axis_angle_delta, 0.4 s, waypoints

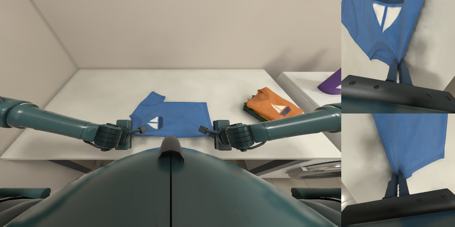R 357 -197 825, 49 0 -87, 87 0 49, 6. L 361 182 822, 50 0 -87, -87 -1 -50, 7. Base. Head 0 52. Camera 105 0 1305, 62 0 -79, 0 -100 0

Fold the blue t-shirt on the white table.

right position: -0.3 0.0 0.5; gripper: 3.5
left position: -0.3 0.0 0.5; rotation: 0.14 -0.97 0.21 0.1; gripper: 3.5
base: 0.0 0.0 0.0
head: 0.0 -0.1
